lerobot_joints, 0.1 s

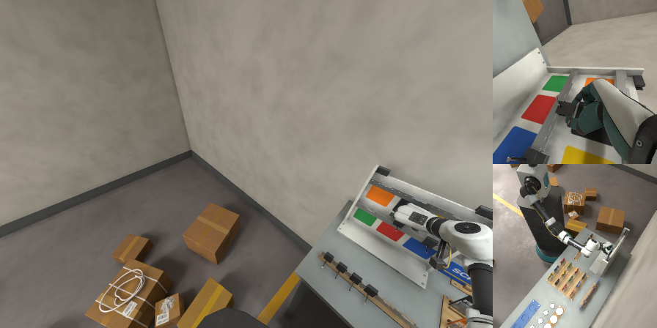R joints 43 26 43 -115 53 60, 686 -344 179, 64 -25 -72, 37 93 0, 15, tips 15 26 124, 16 67 125, 7 45 64, -10 43 57, -22 42 51. Torso joints 439. Base. Camera 72 33 751, 72 35 -60, 43 -90 0
{"j1.pos": 42.5, "j2.pos": 26.0, "j3.pos": 42.5, "j4.pos": -115.1, "j5.pos": 53.3, "j6.pos": 60.5, "grip.pos": 15, "thumb_x.pos": 14.9, "thumb_y.pos": 26.0, "thumb_z.pos": 124.1, "index_x.pos": 15.8, "index_y.pos": 66.9, "index_z.pos": 125.3, "middle_x.pos": 6.5, "middle_y.pos": 44.6, "middle_z.pos": 63.8, "ring_x.pos": -10.0, "ring_y.pos": 43.3, "ring_z.pos": 56.8, "little_x.pos": -21.8, "little_y.pos": 41.6, "little_z.pos": 51.1, "t1.pos": 439.3, "forward.pos": 0.0, "left.pos": 0.0, "turn_left.pos": 0.0}

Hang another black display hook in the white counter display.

{"j1.pos": 42.2, "j2.pos": 25.5, "j3.pos": 40.7, "j4.pos": -113.7, "j5.pos": 51.7, "j6.pos": 58.0, "grip.pos": 0, "thumb_x.pos": 15.6, "thumb_y.pos": 33.2, "thumb_z.pos": 122.3, "index_x.pos": 16.6, "index_y.pos": 60.2, "index_z.pos": 123.9, "middle_x.pos": 6.6, "middle_y.pos": 44.6, "middle_z.pos": 63.9, "ring_x.pos": -10.3, "ring_y.pos": 42.8, "ring_z.pos": 56.2, "little_x.pos": -21.3, "little_y.pos": 41.3, "little_z.pos": 51.7, "t1.pos": 439.3, "forward.pos": 0.0, "left.pos": 0.1, "turn_left.pos": 0.0}
